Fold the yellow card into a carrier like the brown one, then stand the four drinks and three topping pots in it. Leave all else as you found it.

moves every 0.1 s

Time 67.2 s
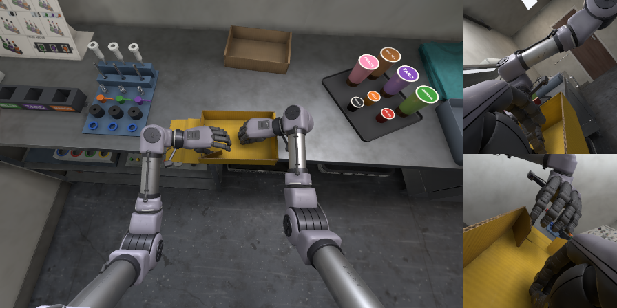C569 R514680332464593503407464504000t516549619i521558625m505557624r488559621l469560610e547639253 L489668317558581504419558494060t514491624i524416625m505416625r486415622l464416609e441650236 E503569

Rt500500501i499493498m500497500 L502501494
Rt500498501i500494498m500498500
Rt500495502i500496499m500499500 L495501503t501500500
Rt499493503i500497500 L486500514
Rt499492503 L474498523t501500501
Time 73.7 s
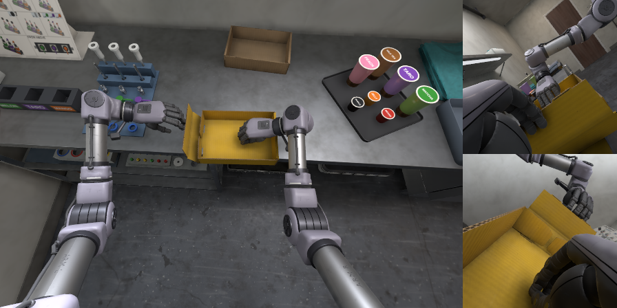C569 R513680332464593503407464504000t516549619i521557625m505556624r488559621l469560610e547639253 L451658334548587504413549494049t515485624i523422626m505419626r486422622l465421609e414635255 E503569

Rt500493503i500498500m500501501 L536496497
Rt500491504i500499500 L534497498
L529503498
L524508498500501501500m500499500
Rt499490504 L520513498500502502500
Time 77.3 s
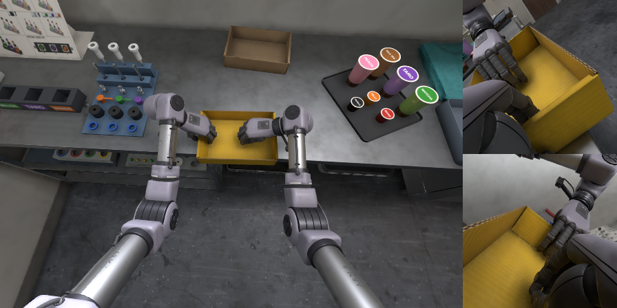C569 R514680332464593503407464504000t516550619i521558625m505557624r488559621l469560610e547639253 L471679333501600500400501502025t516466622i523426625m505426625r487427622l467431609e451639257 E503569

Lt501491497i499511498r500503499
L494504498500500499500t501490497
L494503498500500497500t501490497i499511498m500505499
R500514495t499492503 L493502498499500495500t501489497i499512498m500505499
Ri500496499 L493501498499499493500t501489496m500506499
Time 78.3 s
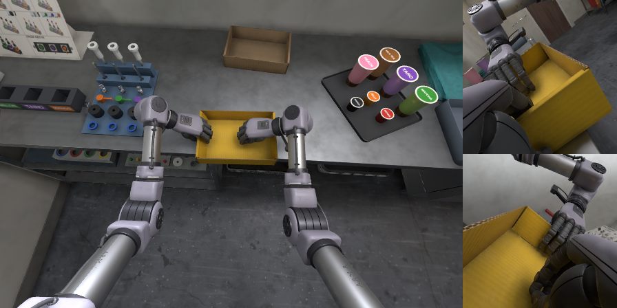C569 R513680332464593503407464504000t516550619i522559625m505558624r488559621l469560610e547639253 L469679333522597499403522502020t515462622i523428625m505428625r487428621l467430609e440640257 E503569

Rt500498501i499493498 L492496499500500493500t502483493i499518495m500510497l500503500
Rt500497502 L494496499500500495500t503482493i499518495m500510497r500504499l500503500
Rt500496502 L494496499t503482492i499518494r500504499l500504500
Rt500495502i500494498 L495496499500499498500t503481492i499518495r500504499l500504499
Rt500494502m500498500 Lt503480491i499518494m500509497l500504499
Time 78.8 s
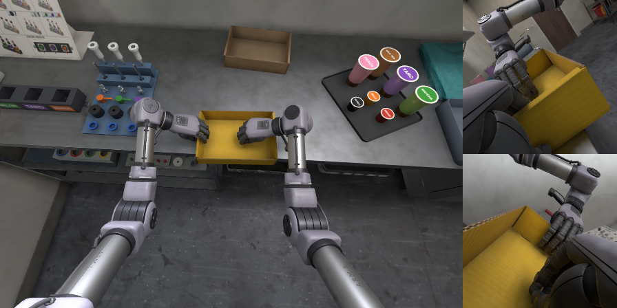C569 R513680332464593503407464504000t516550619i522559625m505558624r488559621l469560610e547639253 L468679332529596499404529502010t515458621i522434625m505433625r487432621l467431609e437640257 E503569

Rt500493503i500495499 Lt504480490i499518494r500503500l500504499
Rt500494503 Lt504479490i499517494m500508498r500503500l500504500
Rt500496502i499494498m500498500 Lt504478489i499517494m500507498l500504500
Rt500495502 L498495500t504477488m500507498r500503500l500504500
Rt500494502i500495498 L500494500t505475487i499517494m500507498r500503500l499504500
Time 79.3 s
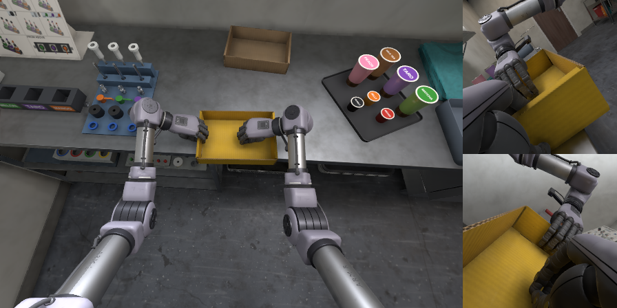C569 R513680332464593503407464504000t516550619i522559625m505558624r488559621l469560610e547638253 L468679332529596499404529502004t515457621i522438624m505437624r488436621l468434609e436640257 E503569

L499495500i499518493l499504500
Rt500496502i499494498 L497495500t505474486m500507497r500503499l499504500
Rt500499501i499492498m500497500 Lt505473485m500508497r500503499l499504499
Rt500501500i499491497m500496499 L497496500i499518493l499505499
Ll499504499
Rt500500501i499491498m500496500 Ll498503500
Rt500499501i499492498 Ll498503500
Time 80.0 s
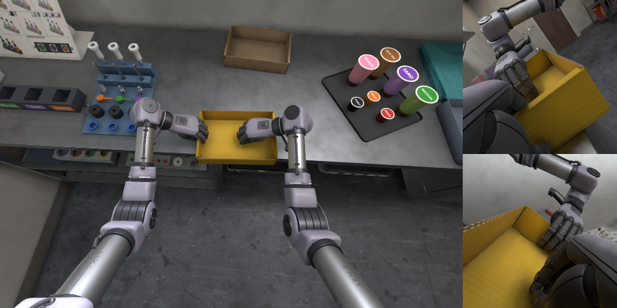C569 R513680332464593503407464504000t516550619i522559625m505558624r488559621l469560610e547638253 L468679332529596498404529502004t515457622i522439625m505438625r488437621l468435609e436640257 E503569

Rt500498501m500497500 L499497500501499503500l498503500
Rt500495502i500494498 L502498500501499509500r500503499l498504499
Rt500492503i500496499m500499500 L503500500501500513500l498504499
Rt499491503i500497499 L504501500501500514500l498504500
Rt499490504 L504503500501499515500t506473486l497502500
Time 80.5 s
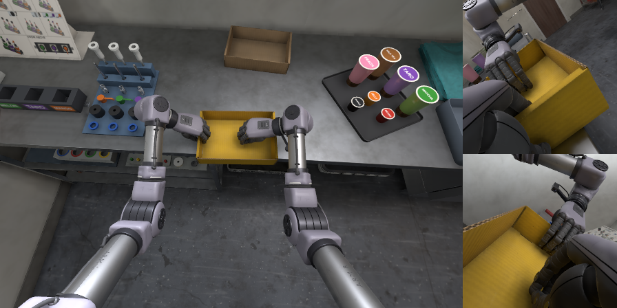C569 R513680332464593503407464504000t516550619i521559625m505558624r488559621l469560610e547638253 L468679332513599500401513502003t515457622i522439625m505438624r488438620l468437609e444640257 E503569

L505504499500499515500l497502500
Rt500493503i500496499 L504504499500500511500l497502500
Rt500495502i500495498m500498500 Lt505472484l500500501
hold
Ri500494498 Lt505471484l500501500
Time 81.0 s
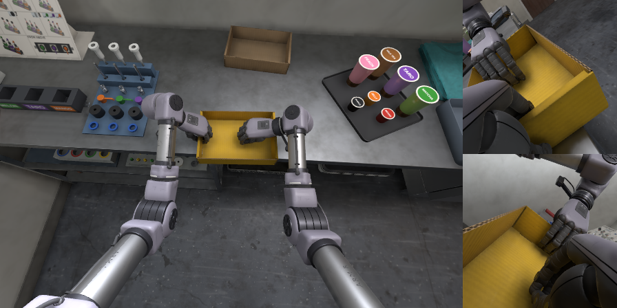C569 R513680332464593503407464504000t516550619i522559625m505558624r488559621l469560610e547638253 L469679332498600500400498502003t516458622i522440624m505439624r488439620l469437609e451639257 E503569

Rt500498501i499493498m500497500 Lt504473486i499516494m500506498l500502500
Rt500500501i499492498 L501504499500499498500t502487495i500507498m500503499r500501500l500501500
L501503499500499495500t500501500i500499500m500500501r500499500l500499500
Rt500499501 L502502499500500494500m500499500l500498500
Rt500497501i499493498 L502501499499500493500i500499500l499497500
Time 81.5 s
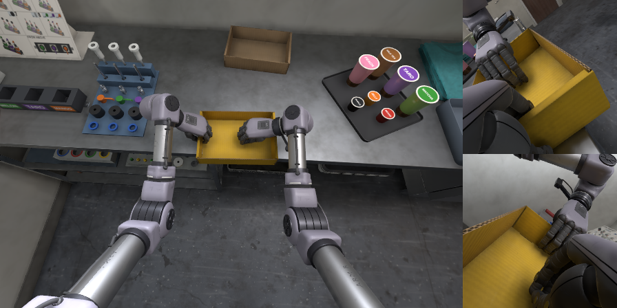C569 R513680332464593503407464504000t516550619i521559625m505558624r488559621l469560610e547639253 L469679332504600500400504502008t516461623i522438624m505438624r488438620l469437609e449640257 E503569

Rt500495502i500494498m500498500 L501491499499500494500t500499499i500499500m500499499r500498500
Rt500493503i500496499 L501478499500500495500t500500499i500498500m500498500r500497500l499497500
Rt500493503 L501469499500500497500t500505499i501494500m500494500r499494500l499495500
L500468498500500497500t500512501i501492501m500492501r499493501l499494500
L493473500t499514501m500494501l499496500
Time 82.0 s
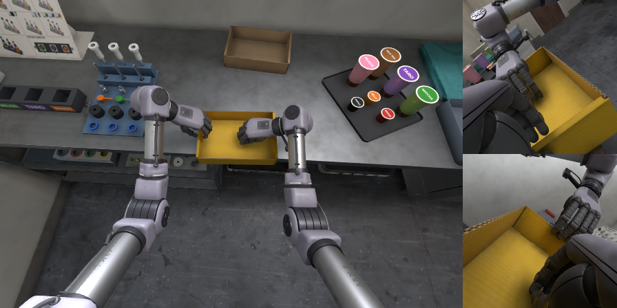C569 R513680332464593503407464504000t516550619i521559625m505558624r488559621l469560610e547639253 L469666333511599500401511502024t516470623i522431625m505431624r487431621l467430609e445639258 E503569

L483482502t499509502i500498501m500498501
L483493503499500499500t499503501r500500501
L491504501i500501500
L498510498t500499500r500501500
L500511498
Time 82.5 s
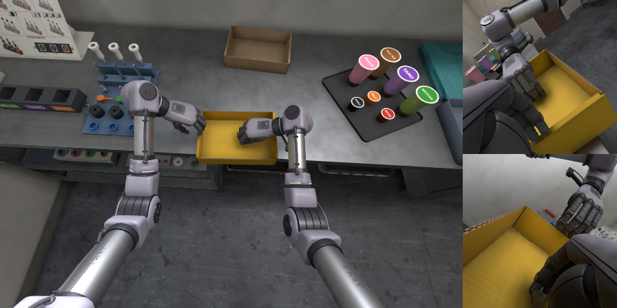C569 R513680332464593503407464504000t516550619i521559625m505558624r488559621l469560610e547639253 L464664334513599500401513502030t515476624i522431625m505431625r487430622l467430609e440637260 E503569

L500511497
L500511497
hold
Li500499501
R502513495i500496499 Lm500499501
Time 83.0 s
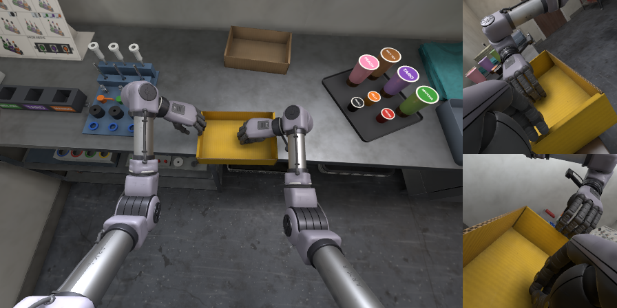C569 R513680332464593503407464504000t516550619i521559625m505558624r488559621l469560610e547639253 L464664334514599499401514502030t515476624i522431625m505431625r487430621l467430609e440637260 E503569

R496499495t499490504i500498500m500501501r500502500l500501500 L499504497
R488478495t499482504i500505500m500507501r499507500l499506500 L499495497500499502500
R486472497t499476504i501511500m500513501r499510500l498510500 L492484495500497501500m500500501
R492481500t500481502i501513500m500512500r499510500l498510500 L481474494501495499500
Rm500507500r499507500 L474478490501491498500m500501500
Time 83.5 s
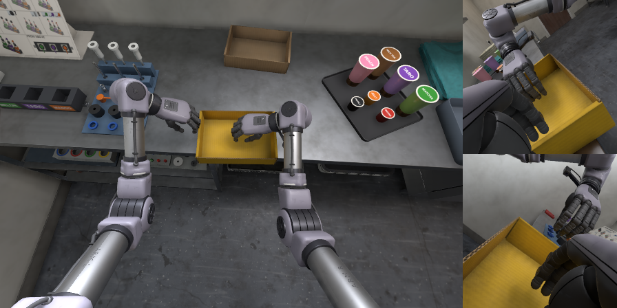C569 R509672331466594502406466505026t515527624i522568625m505569625r487568621l467569610e543638253 L461658333514599500401514499030t515476624i523430626m505430626r487430621l467430609e436638260 E503569

L475488483501487496500
L479497478501485495500
L482499478501485494500
L482500478501485494500
L482500478501485494500
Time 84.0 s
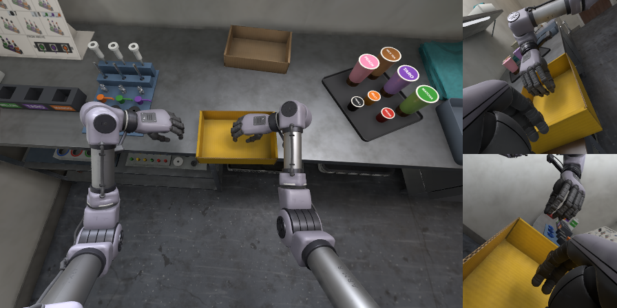C569 R509672331466594502406466505034t515522624i523571625m505571625r487572621l467572610e543638253 L449654322521597508407523472030t515476624i522430626m505431626r487430621l467430609e415643242 E503569

R500501500 L482500478501484494500
L483500479501485494500
L487500485501489495500
L494500493
hold
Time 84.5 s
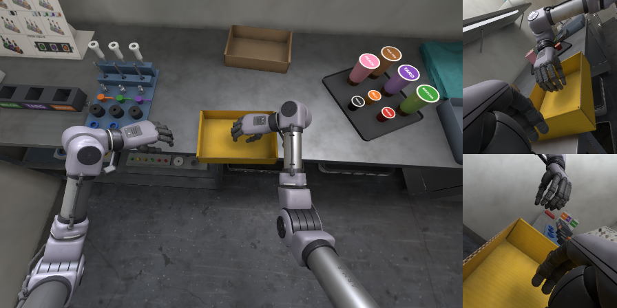C569 R509673331466594502406466505034t515522624i523571625m505571625r487572621l467572610e543638253 L443654315526596513415530456030t515476624i522430626m505431626r487430621l467430609e397640224 E503569

hold
hold
hold
R500500501
R500500503
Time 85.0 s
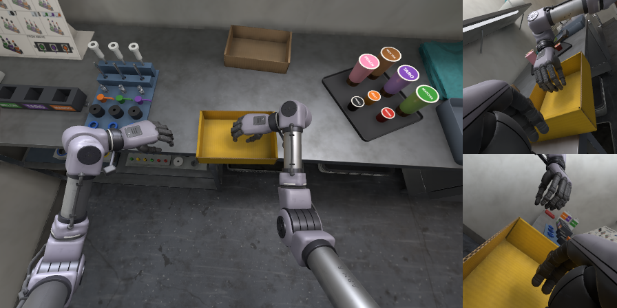C569 R509673331466594502406466505034t515522624i523571625m505571625r487572621l467572610e543638253 L444654315527595513415530456030t515476624i522430626m505431626r487430621l467430609e397640224 E503569

R500500503 L500501501
hold
R500500500
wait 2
R500498500 L500498500
R500493500e500493500 L500493500e501494500
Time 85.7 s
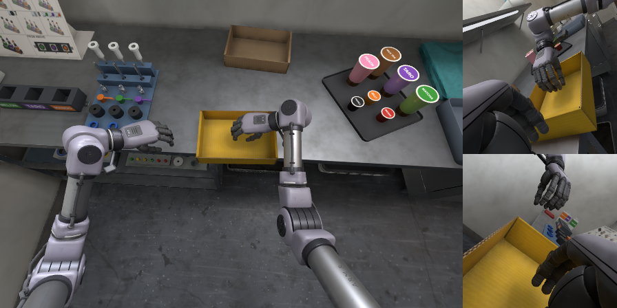C569 R509672332466594502406466505034t515522624i523571625m505571625r487572621l467572610e543638253 L444654315527595513415530456030t515476624i522430626m505431626r487430621l467430609e397640224 E503569

R500486500e500485500 L500486500e501486500
R499479501e500479500 L500479500e501479500
R500474500e500478500 L500474500e499477501
R500474500e500478500 L500474500e499477501
R500475500e500478500 L500475500e499477501
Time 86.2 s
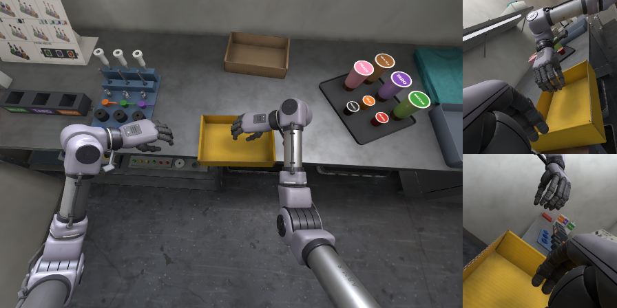C569 R509671332466594502406466505034t515522624i523571625m505571625r487572621l467572610e543638254 L444652315527595513415530456030t515476624i522430626m505431626r487430621l467430609e396640225 E503569

R500479500e500479500 L500479500e500479500
R500479500e500479500 L500479500e500479500
R500481500e500479500 L500480500e501479500
R500480500e500478500 L500479500e500478500
R500479500e500478500 L499479500e500478500
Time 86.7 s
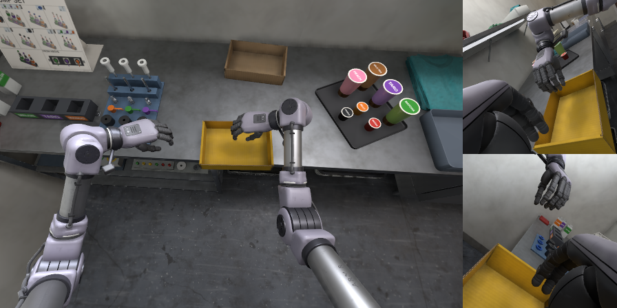C569 R509671332466594502406466505034t515522624i523571625m505571625r487572621l467572610e543638254 L444652315527595513415530456030t515476624i522430626m505431626r487430621l467430609e396640225 E503569

R500478500e500478500 L499479500e500478500
R500481500e500479500 L500481500e502480499
R500486500e501479500 L500486500e504482498
L500494500
R500498500
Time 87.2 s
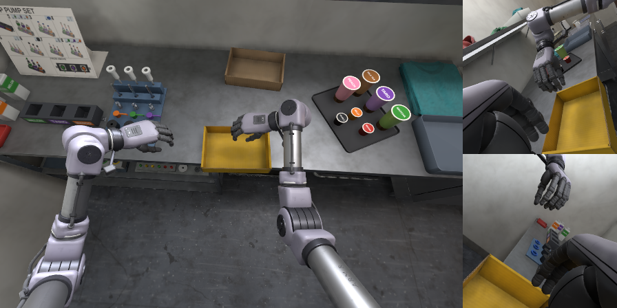C569 R509673332466594502406466505034t515522624i523571625m505571625r487572621l467572610e543638254 L443654315527595513415530456030t515476624i522430626m505431626r487430621l467430609e397640224 E503569

hold
hold
hold
hold
B500496503
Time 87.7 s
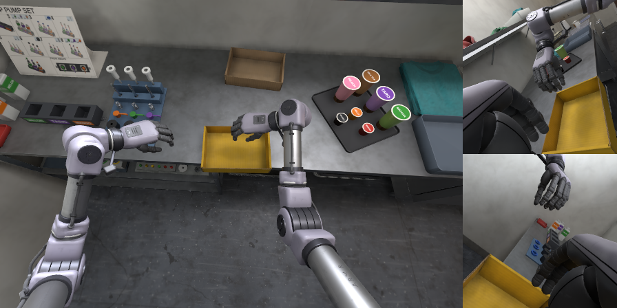C569 R509672332466594502406466505034t515522624i523571625m505571625r487572621l467572610e543638254 L443654315527595513415530456030t515476624i522430626m505431626r487430621l467430609e397640225 E503569

B498488510
B497479518
B495470526
B495461533
B494453540
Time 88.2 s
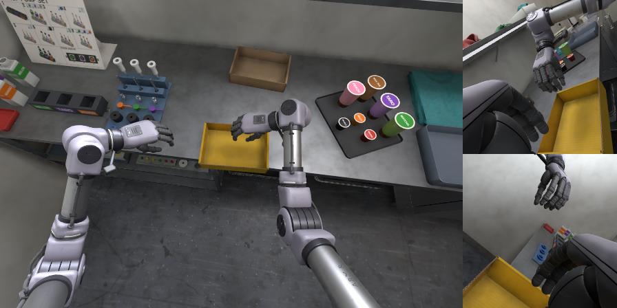C569 R509672332466594502406466505034t515522624i523571625m505571625r487572621l467572610e543638254 L443654315527595513415530456030t515476624i522430626m505431626r487430621l467430609e397640225 E503569

B493446546
B493442550
B493435556
B492431560
L502500500 B492428562
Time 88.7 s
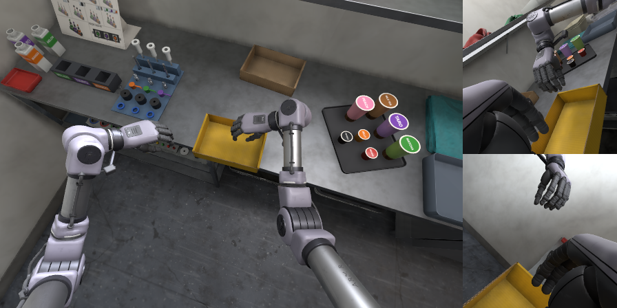C569 R509672332466594502406466505034t515522624i523571625m505571625r487572621l467572610e540638254 L443654315527595513415530456030t515476624i522430626m505431626r487430621l467430609e394640228 E503569

B492426564
B492427562
B492427563
B492430560
B493433559
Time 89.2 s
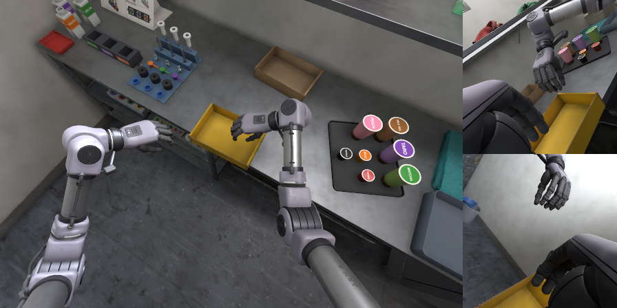C569 R509672332466594502406466505034t515522624i523571625m505571625r487572621l467572610e541638254 L444654315527595513415530456030t515476624i522430626m505431626r487430621l467430609e394640227 E503569

B493437555
B493442551
B493448545
B494456537
B495464530
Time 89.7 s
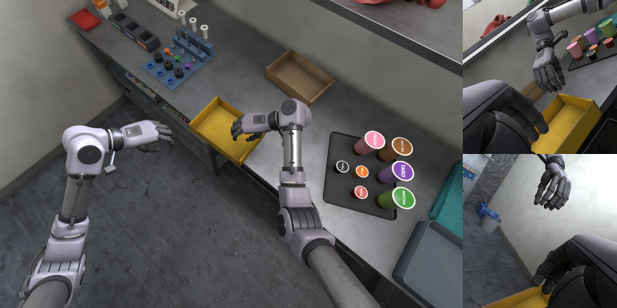C569 R509672332466594502406466505034t515522624i523571625m505571625r487572621l467572610e541638254 L444654315527595513415530456030t515476624i522430626m505431626r487430621l467430609e395640226 E503569

B496472524
B498482517
R499500500 B499491508
hold
hold
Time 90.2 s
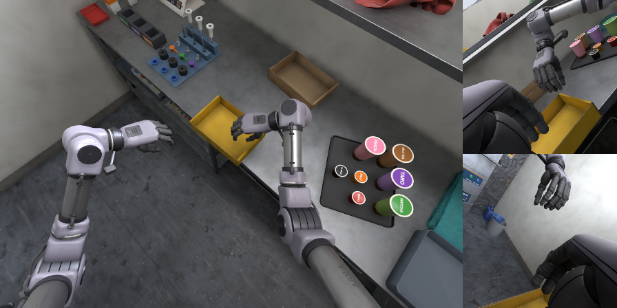C569 R509672332466594502406466505034t515522624i523571625m505571625r487572621l467572610e543638254 L444654315527595513415530456030t515476624i522430626m505431626r487430621l467430609e397640224 E503569

hold
hold
hold
E496500
E477500
E445500
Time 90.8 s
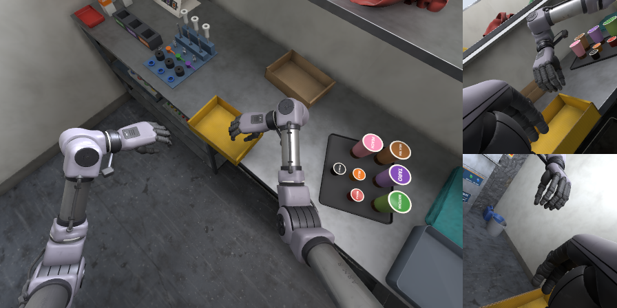C569 R505672332466594500406466501034t515522624i523571625m505571625r487572621l467572610e542638255 L440654313526595514417530453030t515476624i522430626m505431626r487430621l467430609e398640220 E501569

E411500
E387500
E380500
E394500
E425500
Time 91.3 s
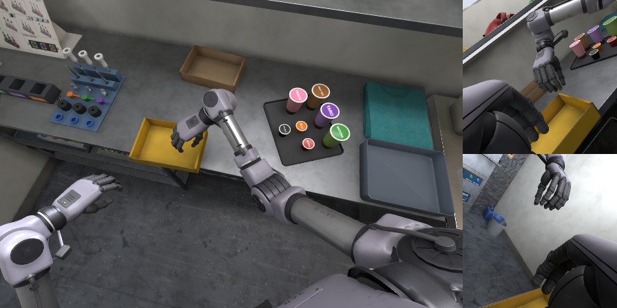C569 R454672321471594483419466452034t515522624i523571625m505571625r487572621l467572610e526638274 L409654270515595526454530416030t515476624i522430626m505431626r487430621l467430609e421640169 E469569

hold
hold
hold
hold
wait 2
R501502501500501500500
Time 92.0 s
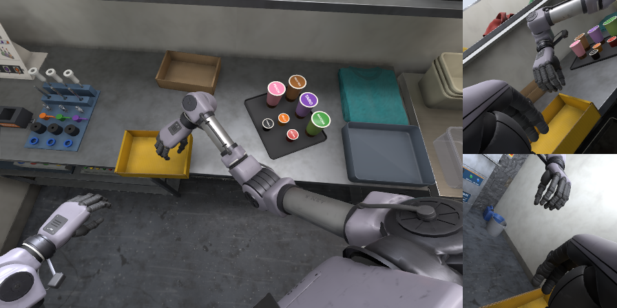C569 R446672316472594480425466444034t515522624i523571625m505571625r487572621l467572610e522638277 L406654261512595527462530412030t515476624i522430626m505431626r487430621l467430609e427640162 E464569

R503509505500508499500
R506518509501515497500
R507522510501518497500
R507523511501519497500
R507522512502519497500
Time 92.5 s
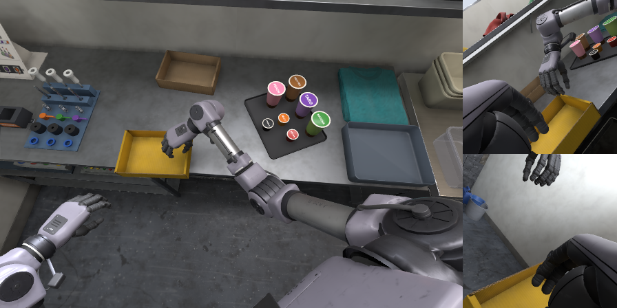C569 R448680319472595486414469460034t515522624i523571625m505571625r487572621l467572610e526642272 L406654261512595527462530412030t515476624i522430626m505431626r487430621l467430609e427640162 E464569

R508523512502520496500
R507523511502519497500
R507522511501518497500
R504514507501512498500
hold
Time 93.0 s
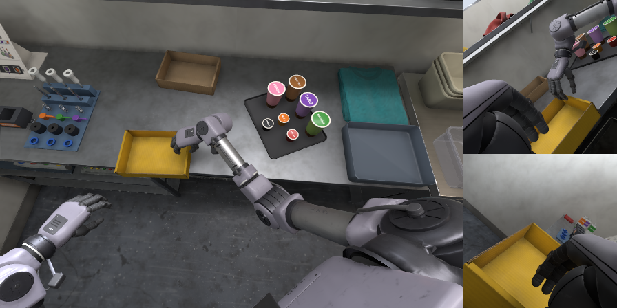C569 R452691326475597497404475491034t515522624i523571625m505571625r487572621l467572610e530646265 L406654261512595527462530412030t515476624i522430626m505431626r487430621l467430609e427640162 E464569

hold
hold
R500507499t500503500i500499500m500499500r500499500l500499500
R500514498t500506500i500496500m500496500r500496500l501496500
R500522499
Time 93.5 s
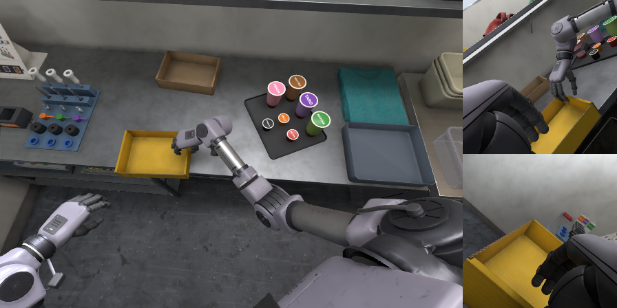C569 R452694326475597498403475492030t515525624i523570625m505570625r487570621l467570610e530646265 L406654261512595527462530412030t515476624i522430626m505431626r487430621l467430609e428640162 E464569

R500525500t500505500i500496500m500496500r500496500l501495500
R500521500t500504500i500496500m500496500r500496500l501494500
R500513500t500504500i500496500m500496500r500496500l501494500
R501506500t500504500i500496500m500496500r500496500l501494500
Rt500499500i500496500m500496500r500496500l501493500
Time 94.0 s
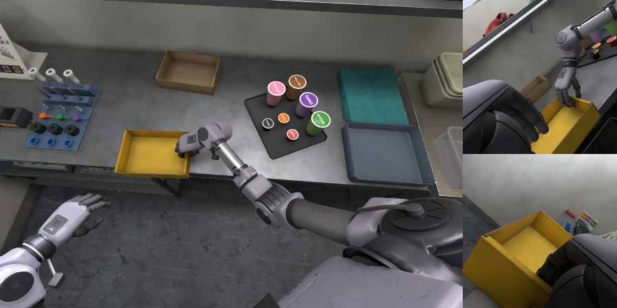C569 R452703326475597498403475492018t515531624i522564625m505564625r488565621l469563610e531646266 L406654261512595527462530412030t515476624i522430626m505431626r487430621l467430609e428640162 E464569

R500500500i500496500m500496500r500496500l501493500
Ri500496500m500496500r500496500l501493499
Ri500496500m500496500r500495500l501495499
R501500500i500496500m500496500r500495500
R509500502500501500500i500495500m500495500r500495500
